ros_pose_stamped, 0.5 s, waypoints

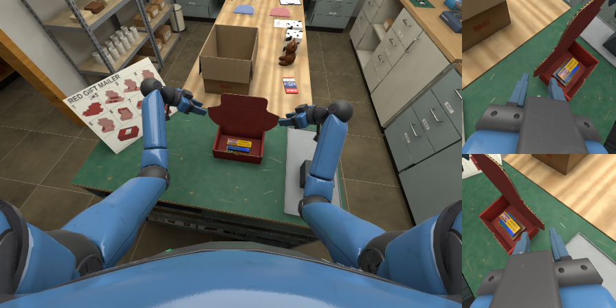R 624 -231 204, 51 50 -70, 69 -73 -2, 42. L 690 132 204, 30 -65 -70, -90 -44 1, 42. Base. Head 0 58. Camera 99 0 769, 53 0 -85, 0 -100 0
right_pose: {position: {x: 0.6236, y: -0.2312, z: 0.2041}, orientation: {x: -0.858, y: -0.338, z: -0.355, w: 0.151}}
right_gripper: {position: 0.0419}
left_pose: {position: {x: 0.6895, y: 0.1323, z: 0.2039}, orientation: {x: 0.783, y: -0.487, z: 0.325, w: 0.211}}
left_gripper: {position: 0.0424}
base: {forward: 0.0000, left: 0.0000, turn_left: 0.000}
head: {pan: 0.000, tilt: 1.013}

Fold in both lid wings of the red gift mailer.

right_pose: {position: {x: 0.6500, y: -0.2071, z: 0.1697}, orientation: {x: -0.857, y: -0.342, z: -0.355, w: 0.151}}
left_pose: {position: {x: 0.7043, y: 0.1003, z: 0.1706}, orientation: {x: 0.783, y: -0.487, z: 0.325, w: 0.211}}
base: {forward: -0.0002, left: 0.0000, turn_left: 0.000}
